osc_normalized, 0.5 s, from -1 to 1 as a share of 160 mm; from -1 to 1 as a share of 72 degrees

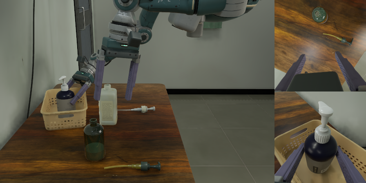R 336 -417 82, 84 15 -53, 17 -98 0, 70. L 438 -2 242, 16 -8 -98, -93 32 -17, 72. Camera 838 476 482, -67 -66 -35, -70 71 0

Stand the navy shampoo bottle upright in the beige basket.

[0.000, 0.000, 0.000, 0.000, 0.000, 0.000, -1.00, 0.000, 0.000, 0.000, 0.000, 0.000, 0.000, -0.81]
